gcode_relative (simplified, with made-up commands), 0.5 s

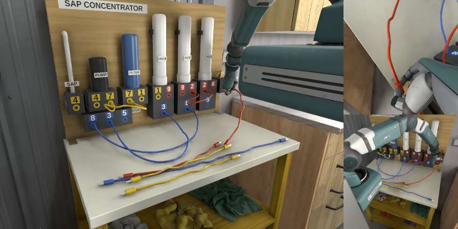R 694 -369 159, 42 -72 -55, 7 63 -77, 2, tips 18 34 107, 18 58 108, 7 45 63. Camera -136 478 404, 82 -48 -32, -51 -86 1

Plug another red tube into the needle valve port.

G91 G1 X14.0 Y0.9 Z-8.3 A-0.7 B1.9 C4.6 S0.4
M100 (thumb) -0.9 -9.0 6.1
M100 (index) -2.0 8.0 6.1
M100 (middle) 0.0 -0.1 -1.0
